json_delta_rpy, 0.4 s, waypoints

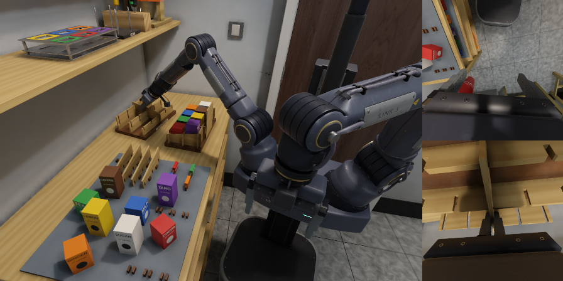R -68 -832 84, 6 -64 -76, 100 9 0, 5. L 444 -33 268, 0 0 -100, 0 100 0, 110. Base. Camera 777 -37 655, -75 -34 -57, -44 89 5

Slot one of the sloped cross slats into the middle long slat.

{"right": {"position": {"x": -0.2, "y": -0.1, "z": -9.8}, "grip": 0.00}, "left": {"position": {"x": -0.1, "y": -0.1, "z": 0.1}}, "base": {"forward": -0.2, "left": -0.1, "turn_left": 0.0}}
